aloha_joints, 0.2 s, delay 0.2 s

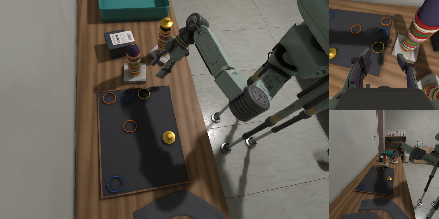R joints -39 111 79 119 106 96 89, 741 -123 137, 62 20 -76, 21 -97 -8, 68. Torso joints 559. Base. Camera 881 383 841, -17 -39 -91, -98 20 9
[-0.675, 1.941, 1.373, 2.078, 1.858, 1.670, 1.558, 0.56, 0.559, 0.000, 0.000, 0.000]

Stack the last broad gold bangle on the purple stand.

[-0.560, 1.913, 1.523, 1.951, 1.879, 1.786, 1.333, 0.56, 0.559, 0.000, 0.000, 0.000]
